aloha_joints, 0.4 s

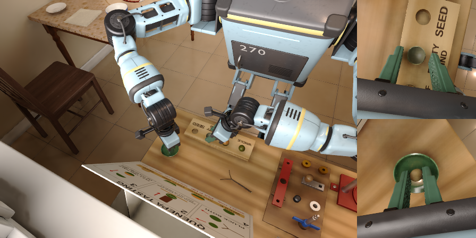R joints 124 38 -117 100 91 -67 92, 510 -205 22, 0 0 -100, -52 -86 0, 19. L joints 101 18 -92 108 72 -60 1, 402 -82 40, 0 -48 -88, -100 0 0, 40. Torso joints 386. Base. Camera 828 74 743, -50 -34 -80, -47 88 -8
[1.768, 0.309, -1.602, 1.888, 1.254, -1.046, 0.023, 0.37, 2.173, 0.662, -2.040, 1.748, 1.582, -1.161, 1.605, 0.18, 0.386, 0.000, 0.000, 0.000]

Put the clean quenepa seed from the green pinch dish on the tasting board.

[1.865, 0.350, -1.553, 1.975, 1.354, -1.168, 0.058, 0.64, 2.214, 0.665, -2.047, 1.766, 1.612, -1.175, 1.607, 0.12, 0.387, 0.000, 0.000, 0.000]
